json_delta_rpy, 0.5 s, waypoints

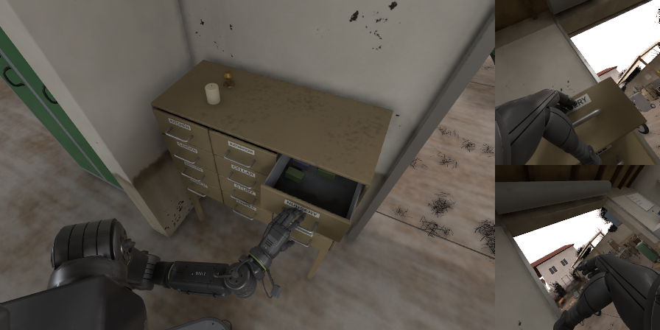R 540 -106 530, 38 92 11, 86 -39 34, 81, tips 13 -10 103, 18 89 104, 3 90 105, -11 90 102, -24 88 86. L 489 238 175, 81 34 -48, -36 -35 -86, 81, tips 13 10 103, 18 -89 104, 3 -90 105, -11 -90 102, -24 -88 86. Camera 300 -23 840, 14 61 -78, 96 -28 -4

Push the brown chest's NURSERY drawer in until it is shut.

{"right": {"position": {"x": 0.3, "y": -0.8, "z": -0.2}, "rotation": {"roll": 0.0, "pitch": -0.1, "yaw": 0.0}}, "left": {"position": {"x": 64.7, "y": 63.7, "z": 1.4}, "rotation": {"roll": 2.1, "pitch": 4.0, "yaw": 6.9}, "ring": {"ring_x": -0.2, "ring_y": -1.4, "ring_z": -0.4}}}
